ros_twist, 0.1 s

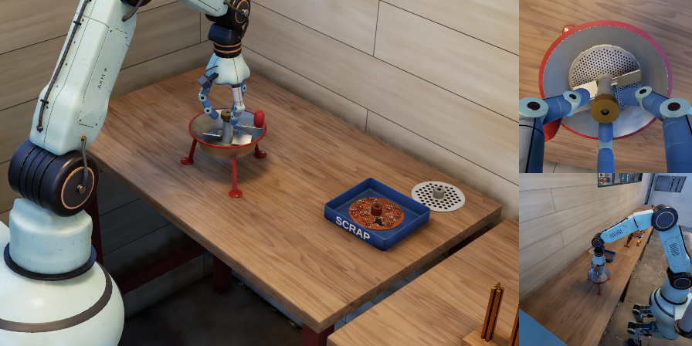R 460 97 150, 0 -1 -100, 26 97 0, 40, tips 0 -28 146, 24 14 146, -24 14 147. Base. Camera -658 -1165 1102, 58 60 -55, 73 -68 2

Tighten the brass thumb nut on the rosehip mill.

twist: {linear: {x: 0.000, y: 0.000, z: 0.000}, angular: {x: 0.02, y: 0.01, z: 2.06}}
gripper: {position: 0.040}
thumb: {thumb_x: 0.000, thumb_y: 0.000, thumb_z: 0.000}
index: {index_x: 0.000, index_y: 0.000, index_z: 0.000}
middle: {middle_x: 0.000, middle_y: 0.000, middle_z: 0.000}
cmd_vel: {linear: {x: 0.000, y: 0.000}, angular: {z: 0.00}}
